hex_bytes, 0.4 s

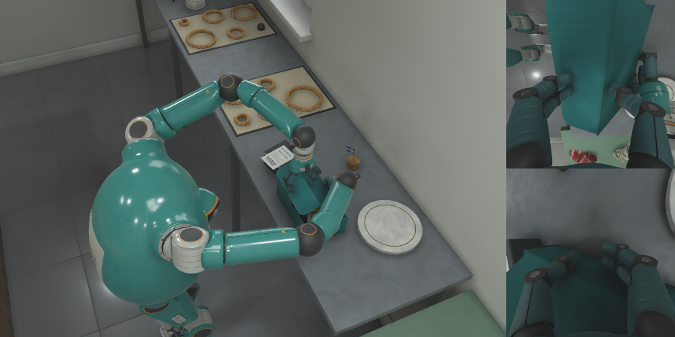R 317 1484 1190, 0 87 50, 59 40 -70, 32, tips 0 -25 146, 12 24 147, -12 24 147. L 186 1359 1126, 6 100 2, 93 -6 37, 53, tips 0 35 145, 12 -35 146, -12 -35 146. Base. Camera 1548, 1 75 66, 100 -1 0

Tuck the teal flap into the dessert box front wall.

7FC7FA805800800800BF68008008008008008008008008008058C298166F80C803931800814800800800800800800800800800800
